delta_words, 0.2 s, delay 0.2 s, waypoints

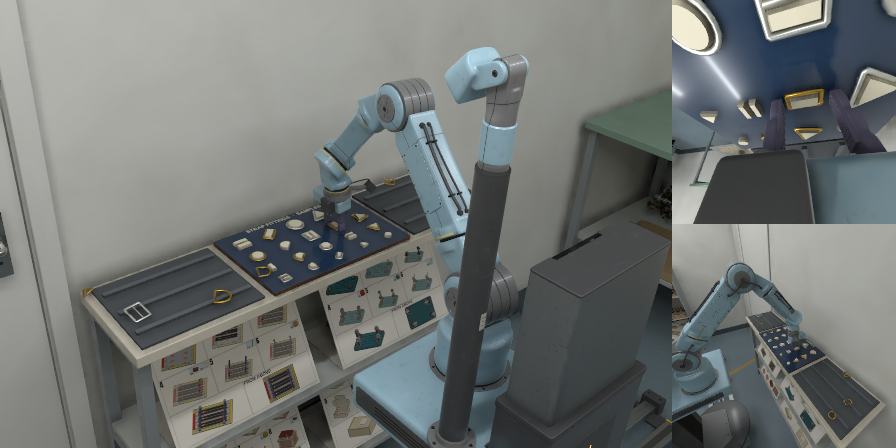R 42 977 1650, 10 99 9, -63 -1 78, 45. Base. Camera 1847, 2 51 86, 100 -3 0

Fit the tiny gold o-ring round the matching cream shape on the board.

R right 20 up 29 away 8 tipaway 0 close 13
